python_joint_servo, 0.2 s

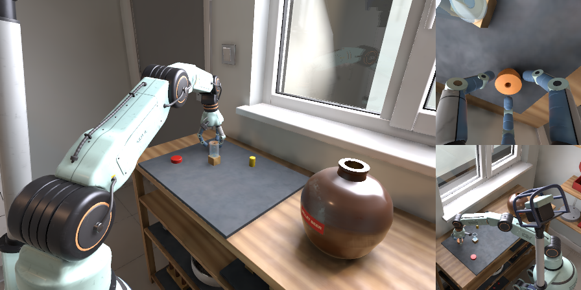R joints -32 50 47 -9 69 -56, 578 346 50, 10 0 -100, 0 100 0, 57, tips 0 -36 146, 32 19 146, -32 19 146. Torso joints 163. Base. Camera -66 -428 497, 59 69 -42, 76 -65 0
arm.servo_j([-0.552, 0.881, 0.812, -0.165, 1.202, -0.978])
arm.gripper.move(0.057)
arm.move_thumb(0.000, -0.036, 0.146)
arm.move_index(0.032, 0.019, 0.146)
arm.move_middle(-0.032, 0.019, 0.146)
torso.move(0.163)
base.move(0.000, 0.000, 0.000)

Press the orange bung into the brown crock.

arm.servo_j([-0.552, 0.880, 0.816, -0.165, 1.198, -0.978])
arm.gripper.move(0.050)
arm.move_thumb(0.000, -0.032, 0.146)
arm.move_index(0.028, 0.017, 0.146)
arm.move_middle(-0.028, 0.017, 0.146)
